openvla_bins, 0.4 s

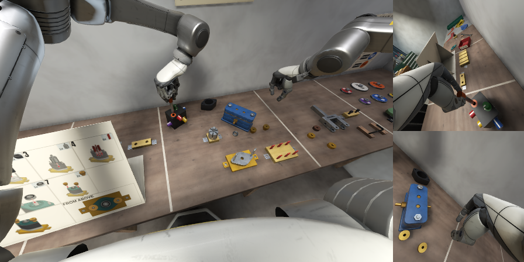R 335 -151 556, 15 57 81, -29 -75 59, 13, tips 15 30 134, 17 72 135, 7 47 80, -11 43 71. L -108 -132 532, 0 62 79, 85 -42 33, 5, tips 16 -35 134, 17 -63 135, 7 -49 68, -11 -46 60. Base. Head -9 52. Camera 1366, 0 -61 -79

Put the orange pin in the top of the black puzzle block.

128 128 128 128 128 128 31 128 128 128 128 128 128 128 128 128 128 128 128 129 129 129 128 128 128 0 128 127 128 128 128 128 128 128 128 128 128 128 128 128 128 128 128
